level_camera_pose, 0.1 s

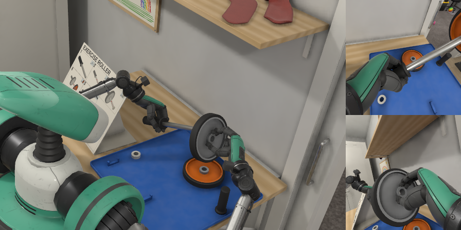R 214 856 1115, -64 32 70, 42 -61 67, 27, tips 16 26 124, 23 66 125, 6 69 126, -11 43 56, -22 42 51. L 50 954 1273, 27 78 -57, -79 -16 -59, 0, tips 16 -42 121, 20 -57 123, 4 -50 121, -12 -52 119, -27 -57 108. Base. Camera 2026, 6 57 82, 99 -10 0
R554714529436532570542439567027t500500500i500500500m500500500r500500500l500500500 L512739568527578443421484441000t500500500i500500500m500500500r500500500l500500500 B500500500

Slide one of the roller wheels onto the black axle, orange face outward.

R553714529436532570542439567011t503535485i497481493m500482493 Lt500483493i500514494l501501500
